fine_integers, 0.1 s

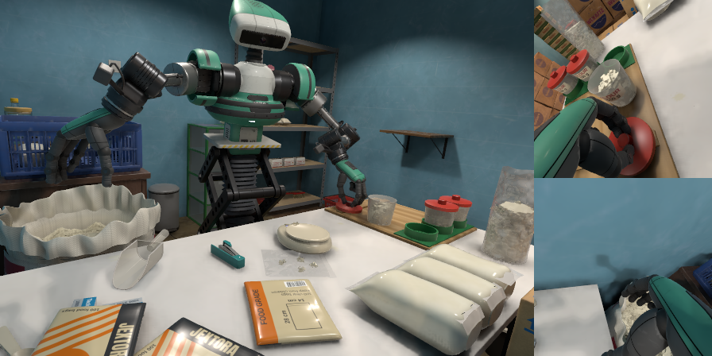R 554 -589 932, 15 -9 -98, -53 -85 -1, 85, tips 15 -3 124, 21 97 126, 4 97 126, -13 98 122, -27 94 107. L 464 172 790, -1 -1 -100, -93 -36 1, 17, tips 16 -34 122, 23 -65 124, 6 -67 124, -10 -40 61, -21 -39 55. Base. Camera 1207 -572 1083, -85 49 -22, 48 87 7
55408,-58866,93216,29667,-8554,2624,8463,1495,-288,12415,2085,9682,12552,403,9667,12568,-1303,9762,12198,-2677,9422,10722,46373,17176,78992,25829,-17677,-53,1682,1625,-3438,12165,2340,-6535,12418,605,-6705,12391,-962,-3994,6133,-2059,-3907,5531,0,0,0

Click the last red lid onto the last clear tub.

55410,-58858,93213,29666,-8554,2620,8501,1497,-298,12490,2090,9686,12550,408,9661,12572,-1299,9780,12196,-2726,9680,10590,46355,17212,79029,25831,-17677,-55,55,1724,-4839,11717,2233,-5717,12214,606,-5790,12086,-964,-3998,5876,-2070,-3905,5394,6,13,1
